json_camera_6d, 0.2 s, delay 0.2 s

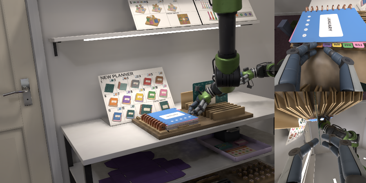R 554 -54 1736, -84 37 -40, 47 13 -87, 7, tips 0 -13 145, 12 12 146, -12 11 146. L 285 115 1579, -65 70 -29, -41 -1 91, 17, tips 0 18 146, 12 -16 146, -12 -17 146. Base. Camera 1295, -8 -98 -21
{"right": {"position": [0.554, -0.054, 1.736], "rotation": [0.269, 0.921, 0.281, 0.469, 0.130, -0.874], "gripper": 0.007, "thumb": [0.000, -0.013, 0.145], "index": [0.012, 0.012, 0.146], "middle": [-0.012, 0.011, 0.146]}, "left": {"position": [0.285, 0.115, 1.579], "rotation": [-0.639, -0.713, -0.289, -0.407, -0.006, 0.914], "gripper": 0.017, "thumb": [0.000, 0.018, 0.146], "index": [0.012, -0.016, 0.146], "middle": [-0.012, -0.017, 0.146]}, "base": [0.000, 0.000, 0.000]}

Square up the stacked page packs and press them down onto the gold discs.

{"right": {"position": [0.553, -0.054, 1.736], "rotation": [0.270, 0.921, 0.282, 0.469, 0.130, -0.874], "gripper": 0.007, "thumb": [0.000, -0.012, 0.145], "index": [0.012, 0.011, 0.146], "middle": [-0.012, 0.011, 0.146]}, "left": {"position": [0.288, 0.116, 1.580], "rotation": [-0.636, -0.714, -0.292, -0.409, -0.009, 0.913], "gripper": 0.018, "thumb": [0.000, 0.018, 0.146], "index": [0.012, -0.016, 0.146], "middle": [-0.012, -0.017, 0.147]}, "base": [0.000, 0.000, 0.000]}
